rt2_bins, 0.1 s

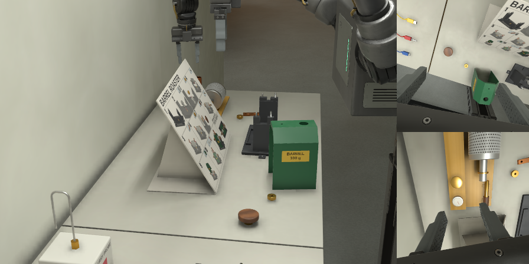R 622 -368 233, -2 1 -100, -100 -7 2, 52. L 473 307 458, 0 0 -100, 0 -100 0, 110. Base. Camera 422 1604 754, 8 -92 -38, -100 -8 -3

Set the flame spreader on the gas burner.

0 129 127 106 127 127 127 135 128 128 128 128 128 128 0 128 128 128
